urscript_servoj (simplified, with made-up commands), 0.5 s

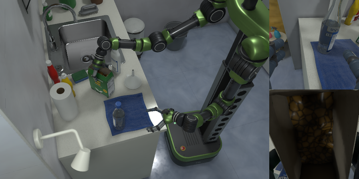R joints -4 55 53 26 -77 140, 801 -119 1193, 0 0 -100, -70 -72 0, 77, tips 0 -47 145, 12 47 147, -12 47 147. L joints 27 -6 124 71 -87 43, 566 265 1199, 93 -15 -35, -16 -99 0, 107, tips 0 63 146, 12 -61 147, -12 -61 147. Torso joints 788. Camera 793 910 2462, -12 -56 -82, -98 19 1
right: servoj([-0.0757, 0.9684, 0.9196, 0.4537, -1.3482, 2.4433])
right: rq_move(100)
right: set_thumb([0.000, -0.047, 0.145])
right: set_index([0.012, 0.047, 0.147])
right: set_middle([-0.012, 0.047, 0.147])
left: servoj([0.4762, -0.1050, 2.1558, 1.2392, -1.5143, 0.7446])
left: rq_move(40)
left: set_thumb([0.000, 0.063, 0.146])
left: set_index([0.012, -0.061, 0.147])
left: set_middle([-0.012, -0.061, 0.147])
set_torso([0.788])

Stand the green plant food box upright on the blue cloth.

right: servoj([-0.0814, 0.9774, 0.9626, 0.4466, -1.3905, 2.4708])
right: rq_move(130)
right: set_thumb([0.000, -0.026, 0.144])
right: set_index([0.012, 0.029, 0.146])
right: set_middle([-0.012, 0.029, 0.146])
left: servoj([0.4774, -0.1071, 2.1560, 1.2401, -1.5145, 0.7424])
left: rq_move(39)
left: set_index([0.012, -0.062, 0.147])
left: set_middle([-0.012, -0.062, 0.146])
